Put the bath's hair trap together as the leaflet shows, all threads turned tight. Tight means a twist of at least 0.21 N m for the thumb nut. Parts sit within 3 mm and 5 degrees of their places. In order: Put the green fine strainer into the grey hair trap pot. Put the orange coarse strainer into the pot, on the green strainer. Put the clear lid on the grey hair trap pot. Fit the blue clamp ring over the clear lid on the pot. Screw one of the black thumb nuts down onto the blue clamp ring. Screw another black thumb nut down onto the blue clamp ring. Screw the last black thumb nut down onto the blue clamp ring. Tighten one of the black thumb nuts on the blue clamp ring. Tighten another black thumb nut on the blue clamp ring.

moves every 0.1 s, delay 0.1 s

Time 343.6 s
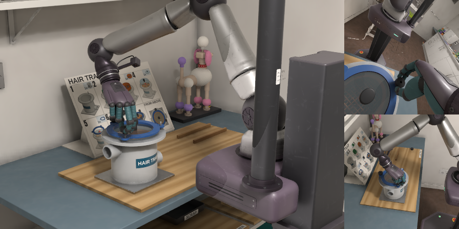C517 R465618609500600500560500420023t515529624i524566625m507566625r490542556l478542551e524530613

R501500499500476500500
R501500499500482500500
hold
hold
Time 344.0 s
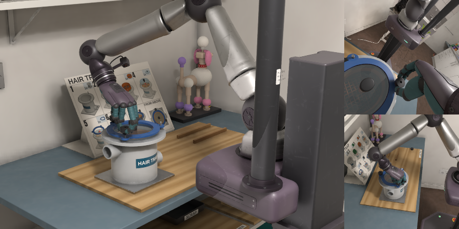C517 R465618609500600500576500435023t515529624i524566625m507566625r490542556l478542551e521531612

hold
Rt502511497m499494498
hold
R501500500t502513496i499493498m499493497
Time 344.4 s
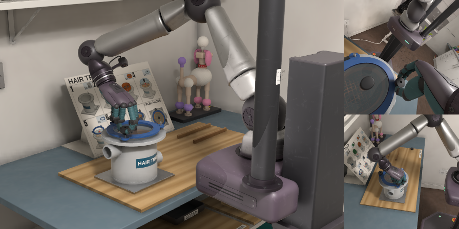C517 R465618609500600500576500435023t516529624i524566625m506566625r490542556l478542551e521531612

R502501500t502514496i499492498
R502503501m500493498
R502504500
R502503500500512500500
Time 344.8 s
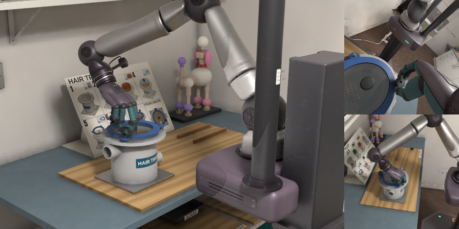C517 R465619609500600500576500435022t516529624i524566625m506566625r490542556l478542551e521531612

R502502500500534500500
R502500501500555500500
R503499501500568500500t500511497i499494498m500494497r499501500
R503499501500573500500t501513496i499493498m500493497
